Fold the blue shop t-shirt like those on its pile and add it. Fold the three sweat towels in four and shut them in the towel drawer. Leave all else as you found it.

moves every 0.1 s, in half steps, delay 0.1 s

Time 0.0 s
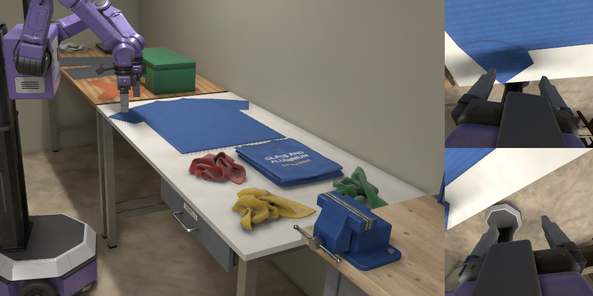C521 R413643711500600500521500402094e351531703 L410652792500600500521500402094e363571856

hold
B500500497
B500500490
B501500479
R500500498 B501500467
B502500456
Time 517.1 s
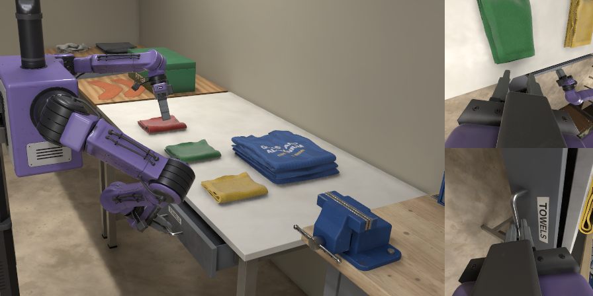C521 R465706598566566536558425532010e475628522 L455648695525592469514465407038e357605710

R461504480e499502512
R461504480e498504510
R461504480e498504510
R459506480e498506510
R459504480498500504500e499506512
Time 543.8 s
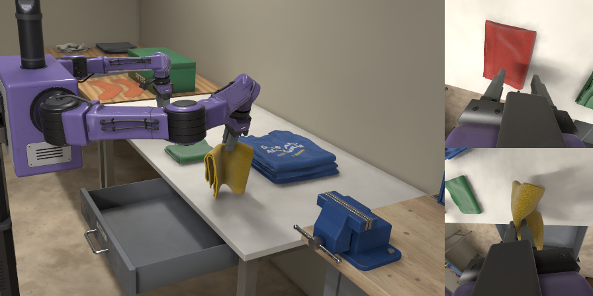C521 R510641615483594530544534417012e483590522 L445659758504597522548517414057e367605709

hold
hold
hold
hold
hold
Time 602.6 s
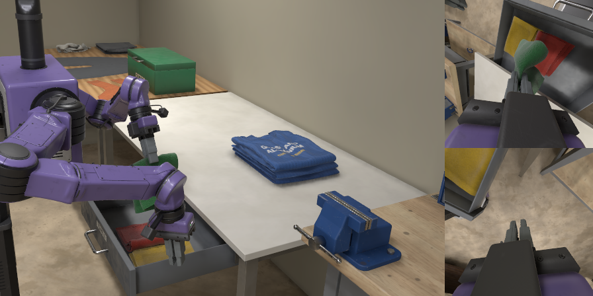C521 R481673505512599507595490471009e407595457 L455648588527589463447546571010e399641670

L497574480494522496500e457550484
L497566486496518496500e461540488
L498550490496514496500
L498528494498508496500
L500514498
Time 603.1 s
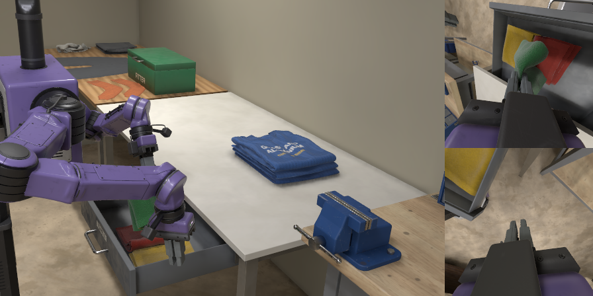C521 R481673505512599507595490471009e407595457 L454661585524587456457550575009e392648668

hold
hold
hold
hold
hold
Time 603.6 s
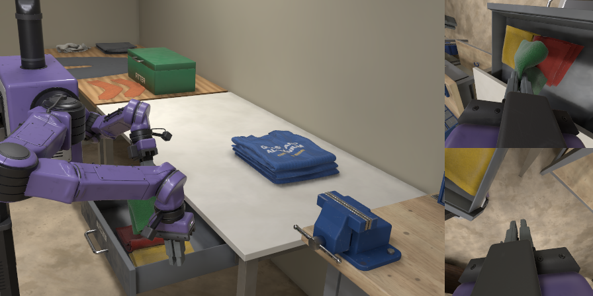C521 R481673505512599507595490471009e407595457 L454662584524586456458551576009e392649668

hold
hold
hold
L498508498
L498516498498502498500
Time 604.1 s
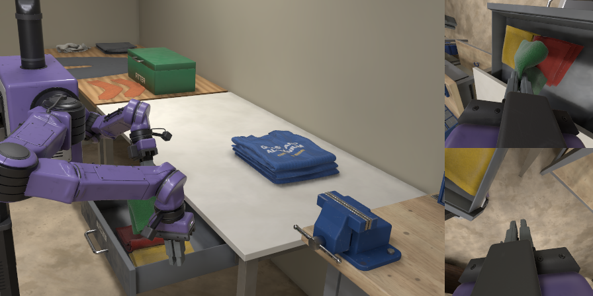C521 R481673505512599507595490471009e407595457 L454662584524586456458551576009e392649668

L496528500496502496500
L496532502492500496500e464524502
L494534506492500494500e458526504
L492534508492500494500e458524504
L493530512492502494500e458518510
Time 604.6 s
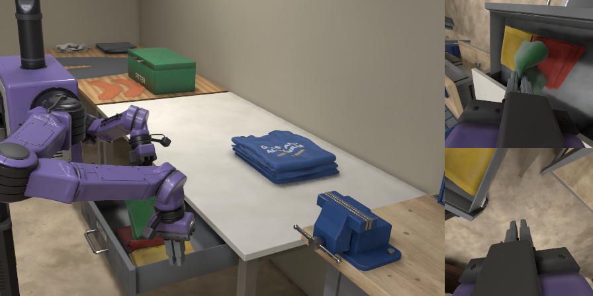C521 R481673505512599507595490471009e407595457 L454668585526584452460554574009e385653668

L491528516492500494500e457514512
L489524521492500494500e455512516
L485524525492500496500e453510520
L483522529494500496500e453508522
L483520531494500496500e455504522
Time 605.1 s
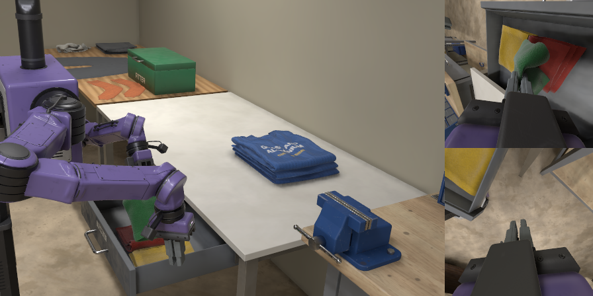C521 R481673505512599507595490471009e407595457 L451674589528580448462559571009e376655672

L483516531494500496500e457502522
L483514531e459500524
L483514531496500498500e461498522
L484512533e463496522
L482512533496500498500
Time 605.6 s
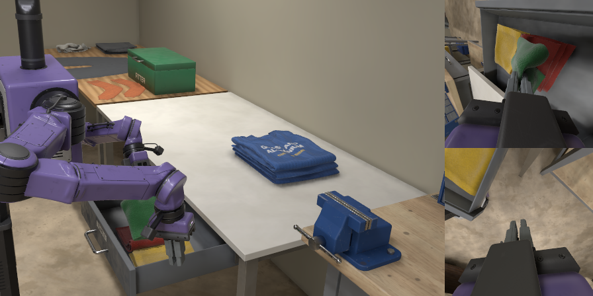C521 R481673505512599507595490471009e407595457 L448677595530578445463562569009e368655676

L482510533
L482510533
L484512533
L484514533e465492520
L482514533498502500500e463492516
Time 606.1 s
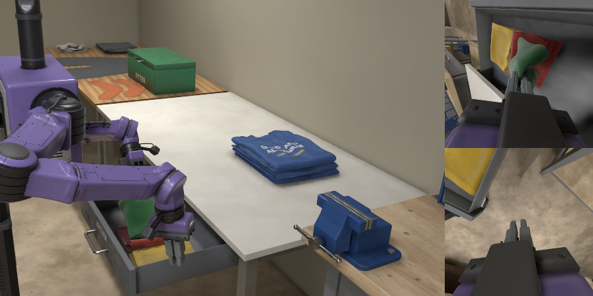C521 R481673505512599507595490471009e407595457 L444680602531577444463563568009e360653682

L482512533
L482512533
L482514533
L483514531e473480525
L487512527e481476529
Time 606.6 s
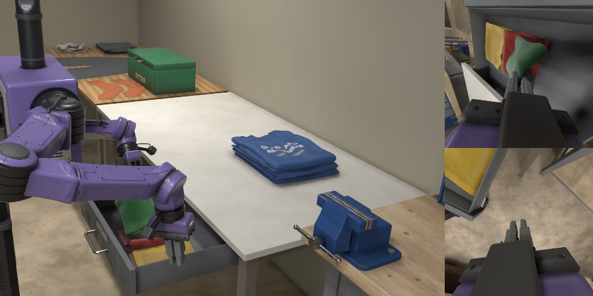C521 R481673505512599507595490471009e407595457 L440683609530577444463564568009e354651685

L489508521e489478527
L495504512e493484518
hold
hold
hold
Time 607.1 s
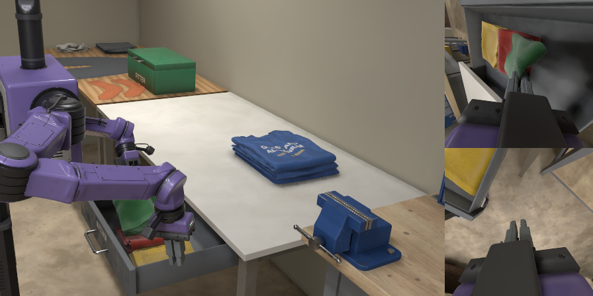C521 R481673505512599507595490471009e407595457 L439684612530577443463564568009e352648689

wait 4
L496502506502500500500
L493504514506500502500
L487508525510500504500
L483510529512498505500
L483512531514498507500
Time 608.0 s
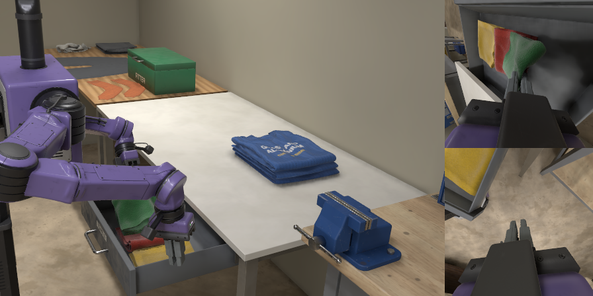C521 R481673505512599507595490471009e407595457 L437685615529580447462560570009e351646691

L483514531516500509500
L485516531516500509500e502494506
L483520531518500509500
L485522529521500511500
L483524527523500513500
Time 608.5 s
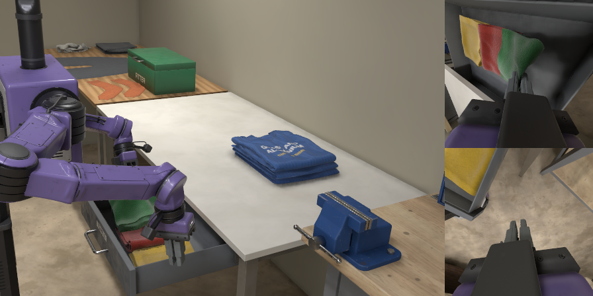C521 R481673505512599507595490471009e407595457 L434689621524587457458549577009e352644692

L485526527525500513500
L485530527525500513500
L487530527525500513500e522506493
L487530525525500515500e522508491
L487530523525500515500e523510489
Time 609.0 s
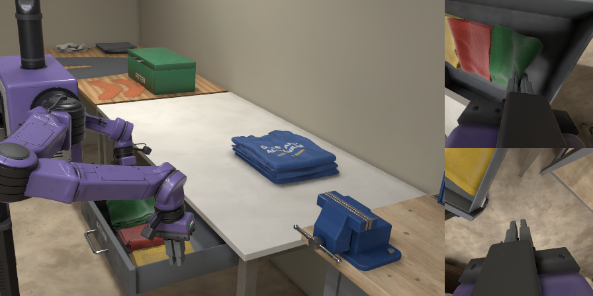C521 R481673505512599507595490471009e407595457 L431695627515595473454531583009e355644692

L487530523525500513500
L489530523525500513500
L489530523525500513500
L489528523521500511500
L487526521516500509500
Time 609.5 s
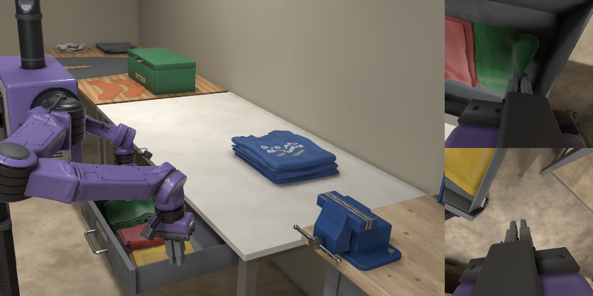C521 R481673505512599507595490471009e407595457 L429701631506599489452513587009e360645690

L489522519512500507500
L491516514510500506500
L496510510
hold
hold
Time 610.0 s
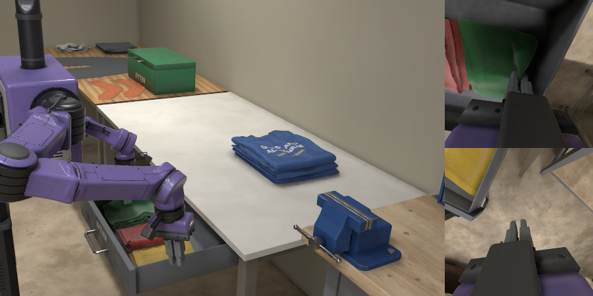C521 R481673505512599507595490471009e407595457 L427704634503600495452506588009e361645690

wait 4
L500504498504500502517e506510490
L502504496508502504522
L502492496508502504500
L502476498506502504500
L500462500504500502500
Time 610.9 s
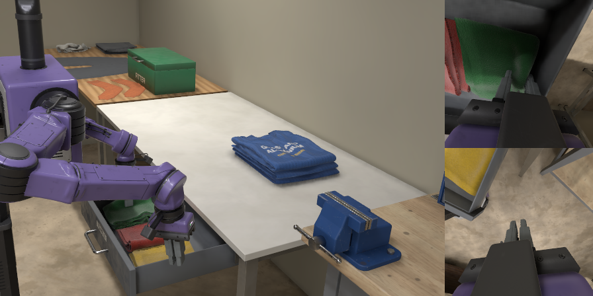C521 R481673505512599507595490471009e407595457 L427704633501600499453502588031e363646689

L498456500e512490505
L498454502502500502500e510490508
L498454502502500502503e510488508
L498454504e511486512
L498454504500500500504
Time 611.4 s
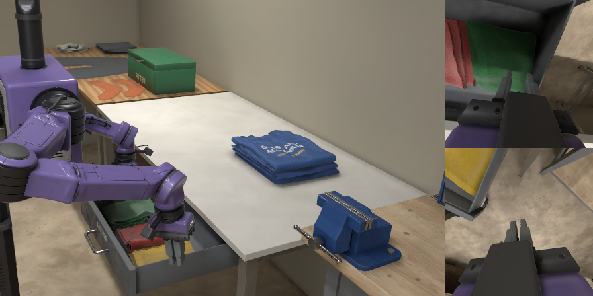C521 R481673505512599507595490471009e407595457 L427695634500600500453500588031e366644691

L498456504500496500500
L498456504500494498506
L498456506502492498500
L500456510502490498500e505482514
L501458512502488498500
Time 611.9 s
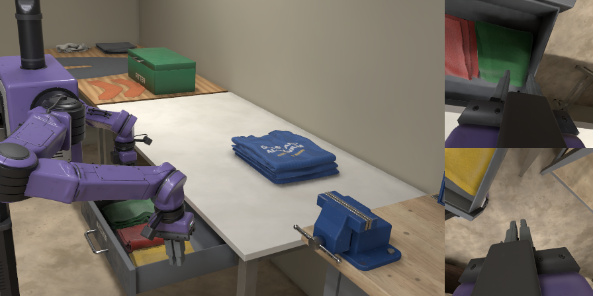C521 R481673505512599507595490471009e407595457 L427685635501600501450500586037e368640694

L501458514500488498503
L501458514502488496500
L503458516502488496500
L503458518502488498500
L503460520502490498500e501478516
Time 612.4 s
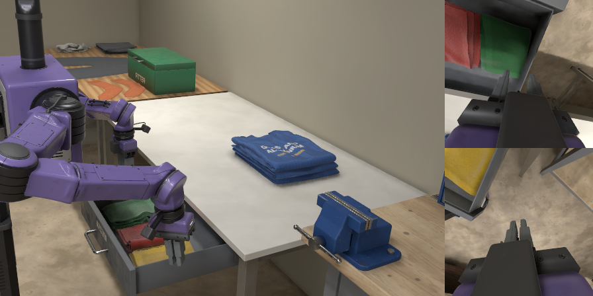C521 R481673505512599507595490471009e407595457 L427677638504600502442500582040e369635697

L503466518500492498500
L501474514500494498503
hold
L500492504
hold
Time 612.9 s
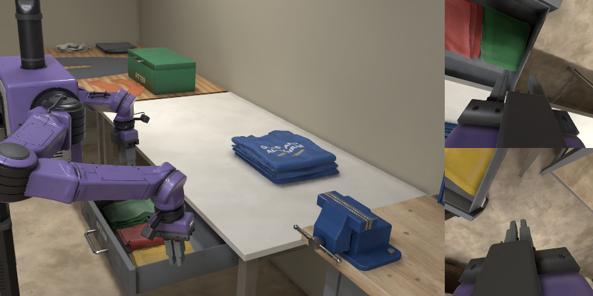C521 R481673505512599507595490471009e407595457 L427671641505600503438501579043e368632699

hold
hold
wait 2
R499496516502492502505
R496492536506484504513
R493490560510474508500
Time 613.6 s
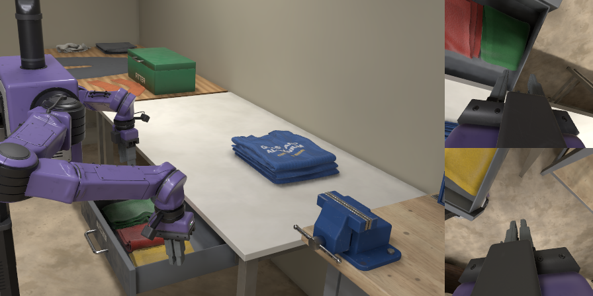C521 R481673507511599508596491474022e408595457 L427671641505600503438501579043e368632699

R492488576512468509508
R488490585514464509500
R486492589514464509508
R484494589515464511500
R482496591515464511506
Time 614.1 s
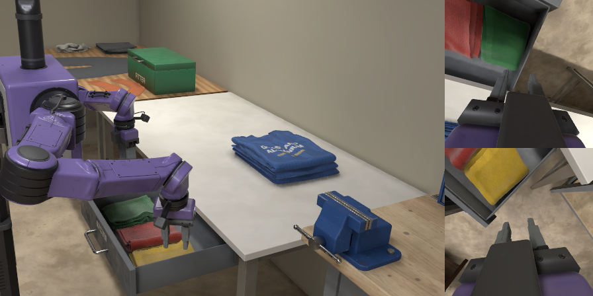C521 R478671524501598519600499498038e419596457 L427671641505600503438501579043e368632699

R480498591516464509500
R478500591516466509500
R476504591518470507500
R474508591520474505505
R472516593522476503500
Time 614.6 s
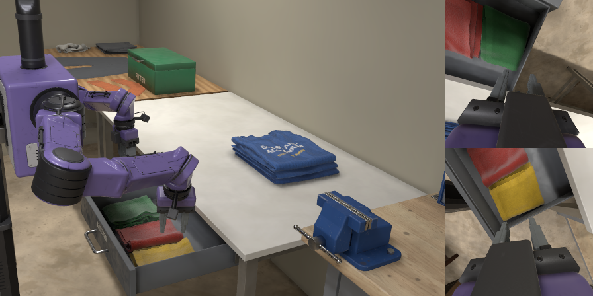C521 R474671543489595529598504522049e433598460 L427671641505600503438501579043e368632699

R472522593522476503503
R471528596522476503500
R471534596522476505503
R467540596520478505500
R466542592520478503500
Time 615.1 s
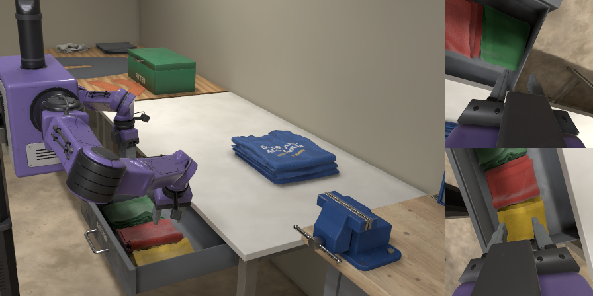C521 R468677563480589541592503539055e449599468 L427671641505600503438501579043e368632699

R470538580518482503500
R477530561514486501500
R486518537
R495508516504496500500
hold
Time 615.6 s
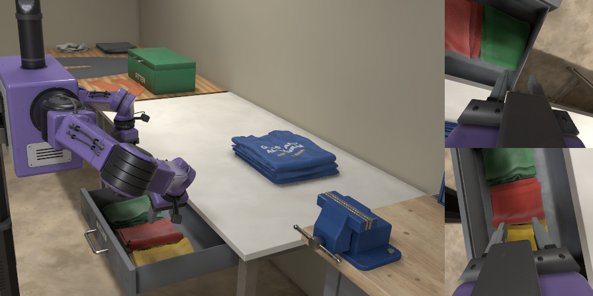C521 R463683575475585546588500548055e459600476 L427671641505600503438501579043e368632699

hold
hold
B499500500
B490500500
B475500500
B460500496
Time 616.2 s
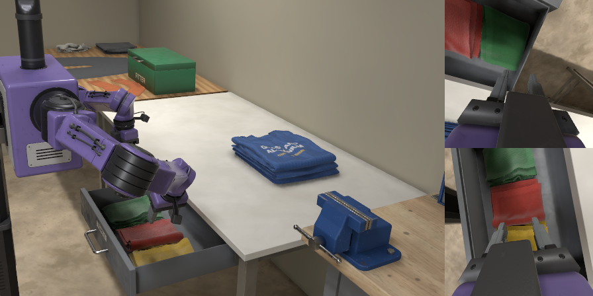C521 R462684575474585546587501549055e457600475 L425671641504600503437501578043e363632697

B453501491
B456501492
B468501494
B485501496
hold
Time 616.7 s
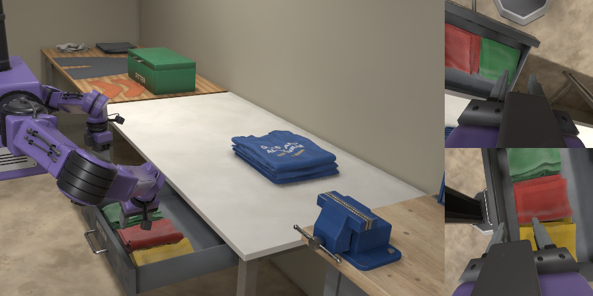C521 R443683564475585547588499548055e439600465 L407670629505600503438501579043e349632688

hold
hold
hold
hold
hold
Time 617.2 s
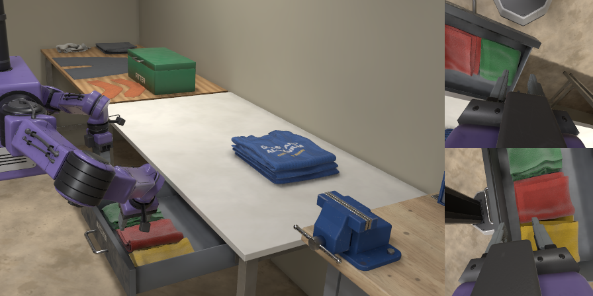C521 R443683564475585546588500548055e439600465 L408670630505600503439501579043e349632689

hold
hold
hold
hold
R500496500 L500496500 B500500500
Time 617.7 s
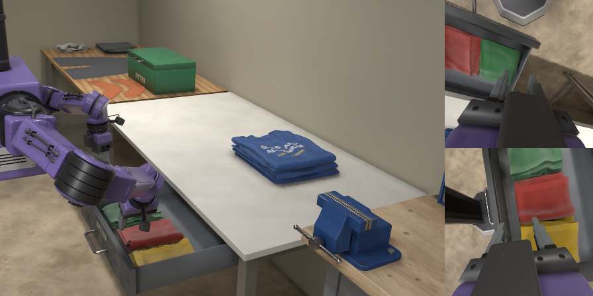C521 R444683564475585546588500548055e440600465 L408671630505600503438501579043e349632689

R500484500e500484500 L500484500e500484500
R500466500e500466500 L500466500e500466500
R500448500e500450500 L500448500e500448500
R500436500e498442498 L498436500e504438502
R500434500e498442496 L500434500e504438504
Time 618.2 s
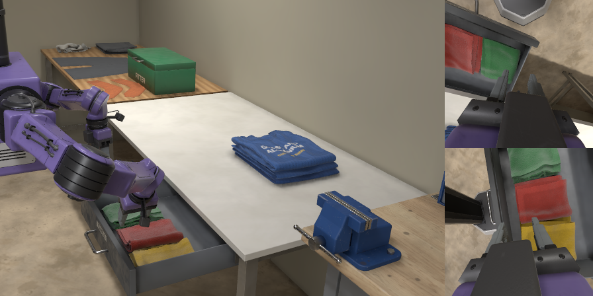C521 R444677564475585546588500548055e439593465 L408665630505600503438501579043e349624689

R500440500e498446498 L500442500e502444502
R500446500e498448498 L500444500e502446500
R500448500e500448500 L500448500e500448500
R500450500e500448500 L500450500e500448500
R500458500e504450504 L500460500e496456496
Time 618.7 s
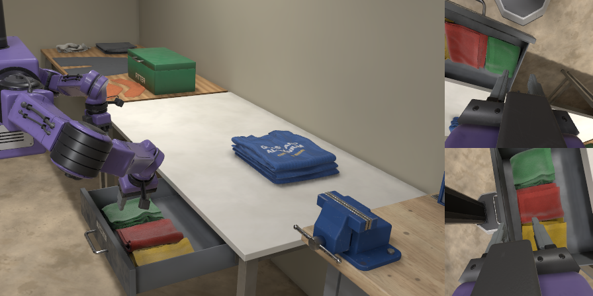C521 R444665564475585546588500548055e439582464 L408652630505600503438501579043e350613689

Re504464504 L500474500e494470496
hold
hold
R500498500
hold
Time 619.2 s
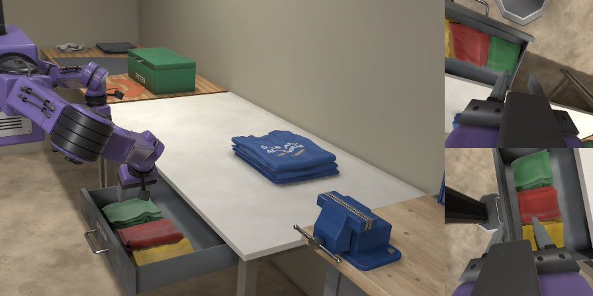C521 R444661564475585546588500548055e440578465 L408648630505600503438501579043e349609688

hold
R492512506498502494497 L493500512500492500504
R483528515493502488500 L485500527500484500511
R469544522489504481495 L476500543498474500500
R461554522487504473493 L472498551498470498506
R451558518488506467500 L472498551498466498500e439478519
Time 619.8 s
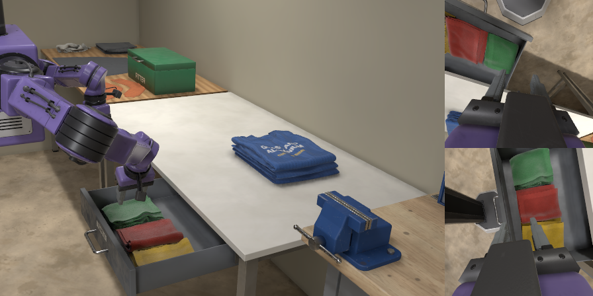C521 R441666566481588543588496547045e444579469 L406648634505600503431501572061e342606691

R447558515490506462496 L474500547498466498506
R442552509492508460500 L476500541498468500500
R442546505494508458500 L478500539500468500505
R442538503496510458500 L480500539500470500500
R442532503498510458495 L482500537500472500505
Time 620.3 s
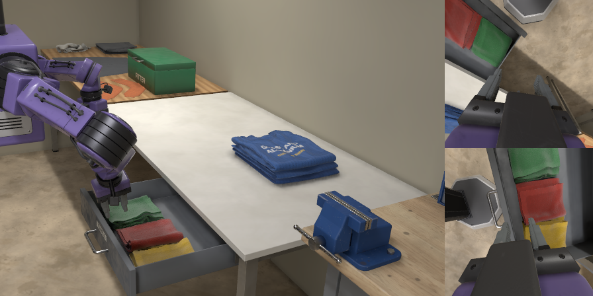C521 R429677568507593537587476544041e449589479 L400648644505600503416503554071e331601695

R440526501500510458500 L482500535498474500500
R440522497500508458497e489600557 L482500533498474500505
R440524495500508458500e475608553 L482500533498472500500
R442528493500508458500e465610560 L482498533498472498505
R442536493500508458500e464606576 L482498535500470498500
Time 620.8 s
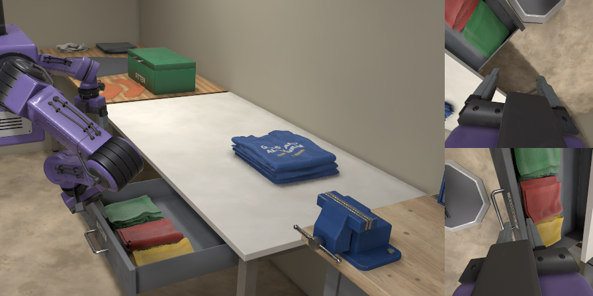C521 R417683568536587534578452539033e447609490 L397648651505600502407503536086e323595696

R444542493502506458500e460598584 L482500535500470500506
R456552494504506460500e460584584 L482500537498468500500
R472556495506504464497e460568574 L480500537498470500500
R486554497507502472497e469546558 L482500533498474500500
R494546498507502480500e480528543 L485500525500480500500
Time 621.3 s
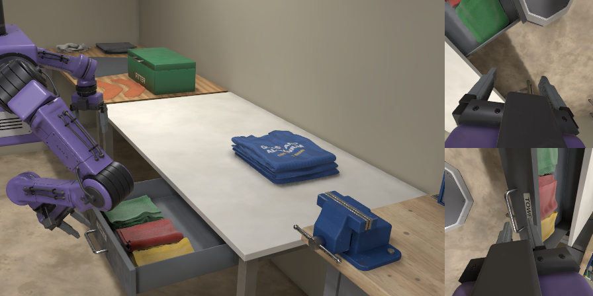C521 R407693566561572534563430534030e439626506 L393648658505600502401504515092e315588696

R500530498 L493500514500488500500
R502514498502500496500
hold
hold
R500500500
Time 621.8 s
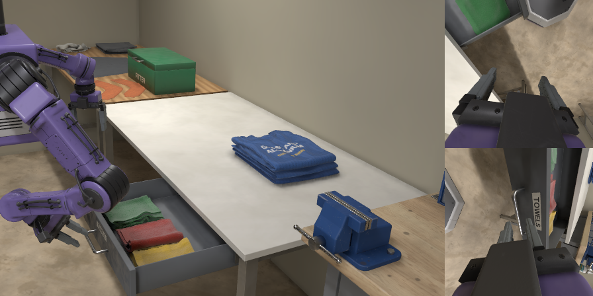C521 R407698566565567536559425532030e438628509 L391648661505600503400504508092e314586696

hold
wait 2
R506506502
R512514505e511496519
R520522509e516492535
R525526515e520488549
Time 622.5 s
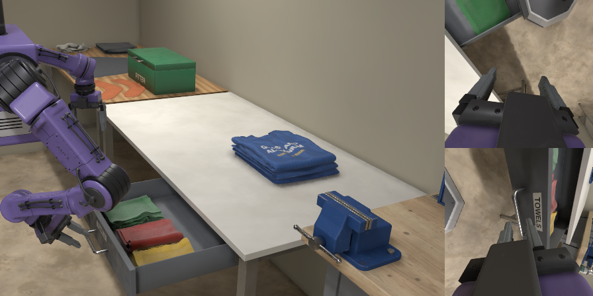C521 R408700567565567536559426532030e439627512 L391648661505600503400504508092e314586696

R529528515e521484555
R529530515e519484557
R525526511e514484549
R518520509e510488538
R512510505e505492522
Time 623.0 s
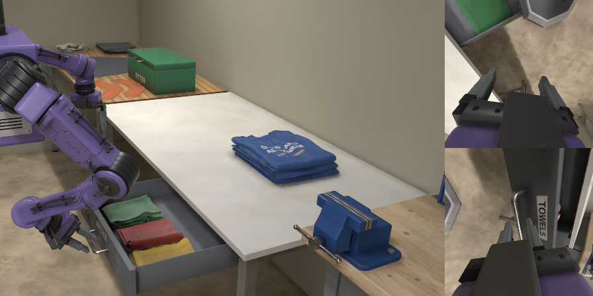C521 R413706570565567536559425532030e443624522 L391648661505600503400504508092e314586696

Re503496512
hold
R500500500
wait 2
R500500500500502500470
hold
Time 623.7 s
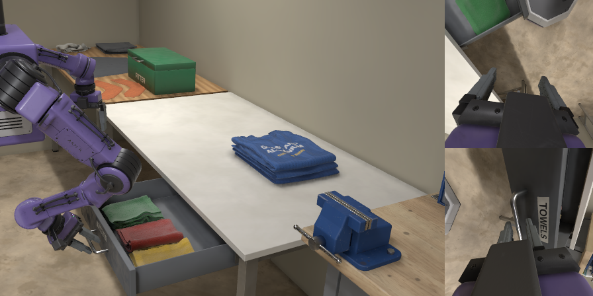C521 R414706570565567536559426532030e443623524 L391648661505600503400504508092e314586696

hold
hold
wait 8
R508500506
R518500509e513486519
R533500518e522474537
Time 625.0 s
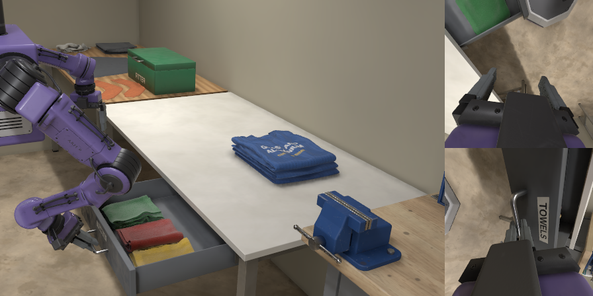C521 R414706570565567535559426532010e444623524 L391648661505600503400504508092e314586696

R545500524e526462551 L500500502
R553500527e525458555
R553500527e523454557
R553500527e519456555
R553500527e516458545
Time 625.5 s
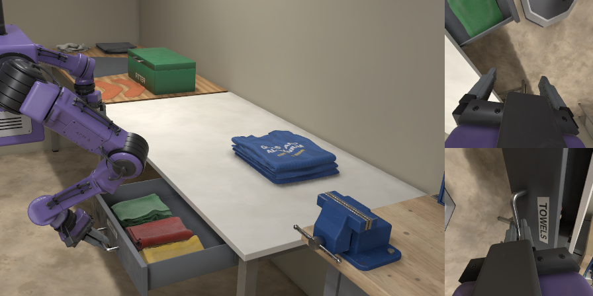C521 R423706575565568535559426532010e448615535 L391648661505600503400504508092e313586696

R555500527e516464531
R555500529e515468519
R555500527
R553500527
R553500527
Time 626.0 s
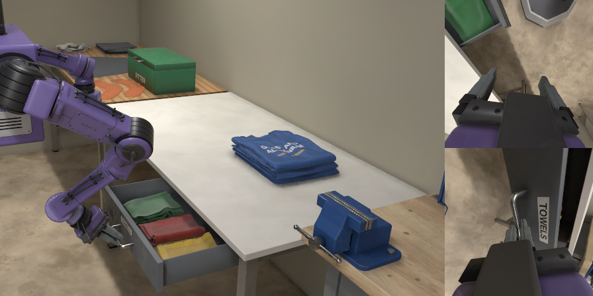C521 R433706580565568536559426533010e451608540 L391648661505600503400504508092e313586696

R553500527 L502500500
R555500527
R555500527
R555500527
R553500527
